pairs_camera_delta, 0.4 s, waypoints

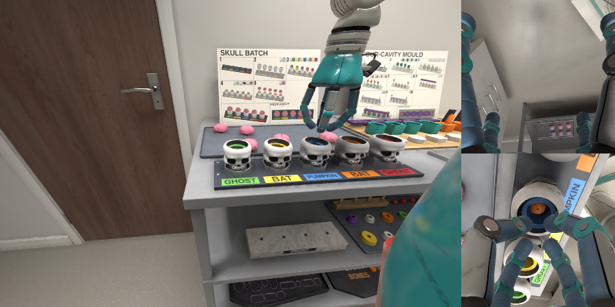R 194 -62 329, -1 88 48, -43 43 -79, 20, tips 0 -16 123, 17 0 123, 0 17 123, -17 0 123. L -489 1 -109, 0 88 48, 75 -32 58, 126, tips 0 73 123, 73 0 123, 0 -73 123, -73 0 123. Base. Head -41 29. Camera 214, 0 -88 -48

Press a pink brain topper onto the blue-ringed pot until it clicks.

R: position x=-5 y=-3 z=+7 rotation rx=+0.0 ry=+0.0 rz=+0.0 grip=+5 thumb thumb_x=+0 thumb_y=-4 thumb_z=+0 index index_x=+4 index_y=+0 index_z=+0 middle middle_x=+0 middle_y=+4 middle_z=+0 ring ring_x=-4 ring_y=+0 ring_z=+0 | L: position x=+0 y=+0 z=+0 rotation rx=+0.0 ry=+0.0 rz=+0.1 | base forward=+0 left=+0 turn_left=+0.0
